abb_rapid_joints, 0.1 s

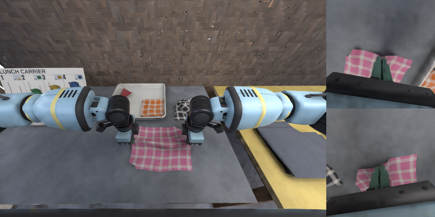R joints 118 33 -105 114 85 -76 -9, 436 -117 848, 1 1 -100, -100 1 -1, 2. L joints 118 37 -105 115 84 -77 -12, 439 143 848, 1 0 -100, 100 0 1, 2. Torso joints 401. Base. Head 0 46. Camera 196 0 1307, 70 0 -72, 0 -100 0
T_ROB_R: MoveAbsJ [117.9,33.0,-104.6,113.6,84.5,-76.4,-8.5], vmax, fine, tool0;
T_ROB_R: g_MoveTo 2.4;
T_ROB_L: MoveAbsJ [117.8,37.0,-104.6,114.8,84.0,-76.9,-11.5], vmax, fine, tool0;
T_ROB_L: g_MoveTo 1.9;
Set_torso [401.1];
Set_base [0.0,0.0,0.0];
Set_head [0.1,45.8];

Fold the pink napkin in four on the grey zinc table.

T_ROB_R: MoveAbsJ [119.1,34.0,-103.6,115.9,86.1,-77.7,-8.1], vmax, fine, tool0;
T_ROB_R: g_MoveTo 5.6;
T_ROB_L: MoveAbsJ [119.0,37.9,-103.6,117.1,85.6,-78.3,-10.0], vmax, fine, tool0;
T_ROB_L: g_MoveTo 0.0;
